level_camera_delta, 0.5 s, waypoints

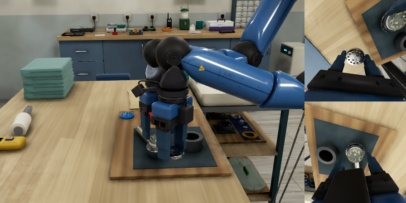R 14 385 812, 0 100 0, -89 0 -46, 67. L 44 357 655, 0 100 0, 62 0 78, 55. Base. Camera 473, 0 34 94, 100 1 0

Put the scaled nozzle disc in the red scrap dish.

R499517500500500500500 L500500500500500500488 B500500500
